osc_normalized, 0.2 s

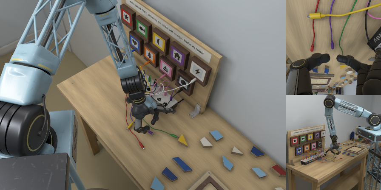R 329 -386 61, -22 -26 -94, 67 -74 5, 17, tips 0 -21 158, 30 124 157, 0 19 160, -30 123 159. Base. Camera -302 -284 1156, 60 -6 -80, -10 -99 0

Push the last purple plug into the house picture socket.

[0.014, 0.021, -0.083, -0.009, -0.011, 0.055, 0.77, 0.000, 0.000, 0.000, 0.000, 0.000, 0.000, 0.000, 0.000, 0.000, 0.000, 0.000, 0.000, 0.000, 0.000, 0.000]
